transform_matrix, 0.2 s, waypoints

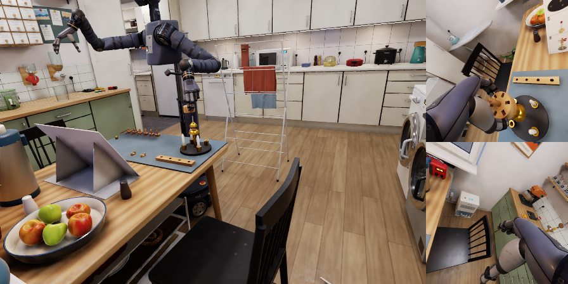R 607 -59 1314, 0 0 -100, 100 0 0, 96, tips 15 -12 123, 21 106 124, 4 106 125, -13 107 122, -28 104 102. L 169 625 999, 0 0 -100, -34 -94 0, 50, tips 15 -11 125, 24 -78 125, 6 -75 125, -10 -42 56, -22 -42 51. Base. Camera 718 1753 1270, -48 -80 -35, -84 53 -7
right matrix: 0.000 1.000 -0.001 0.607 1.000 0.000 0.000 -0.059 0.000 -0.001 -1.000 1.314; gripper: 0.096; thumb: 0.015 -0.012 0.123; index: 0.021 0.106 0.124; middle: 0.004 0.106 0.125; ring: -0.013 0.107 0.122; little: -0.028 0.104 0.102
left matrix: 0.941 -0.337 -0.003 0.169 -0.337 -0.941 -0.002 0.625 -0.002 0.003 -1.000 0.999; gripper: 0.050; thumb: 0.015 -0.011 0.125; index: 0.024 -0.078 0.125; middle: 0.006 -0.075 0.125; ring: -0.010 -0.042 0.056; little: -0.022 -0.042 0.051
base: 0.000 0.000 0.000

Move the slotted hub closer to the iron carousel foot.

right matrix: 0.000 1.000 -0.001 0.608 1.000 0.000 0.000 -0.059 0.000 -0.001 -1.000 1.314
left matrix: 0.942 -0.337 -0.006 0.164 -0.337 -0.942 0.002 0.631 -0.007 0.000 -1.000 0.987; gripper: 0.036; thumb: 0.016 -0.023 0.124; index: 0.023 -0.071 0.124; middle: 0.006 -0.072 0.124; ring: -0.010 -0.043 0.056; little: -0.021 -0.041 0.051
